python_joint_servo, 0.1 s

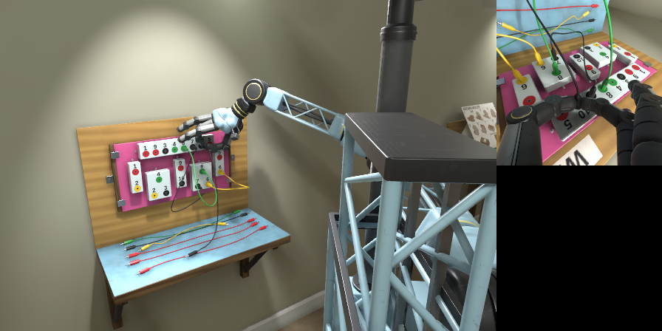R joints -88 78 107 70 -72 63 -51, -577 685 1062, -73 6 -68, -60 -54 59, 4, tips 0 -17 159, 30 95 177, 0 11 160, -30 95 176. Torso joints 336. Base. Camera -245 -458 1342, -14 95 -29, 99 14 -1
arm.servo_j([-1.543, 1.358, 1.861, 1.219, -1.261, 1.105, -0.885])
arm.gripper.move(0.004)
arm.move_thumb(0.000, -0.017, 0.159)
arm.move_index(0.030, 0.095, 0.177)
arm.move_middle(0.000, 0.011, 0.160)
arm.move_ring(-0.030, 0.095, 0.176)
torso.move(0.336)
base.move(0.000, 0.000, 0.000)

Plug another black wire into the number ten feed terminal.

arm.servo_j([-1.545, 1.359, 1.862, 1.215, -1.262, 1.105, -0.886])
arm.move_thumb(0.000, -0.018, 0.159)
arm.move_middle(0.000, 0.012, 0.160)
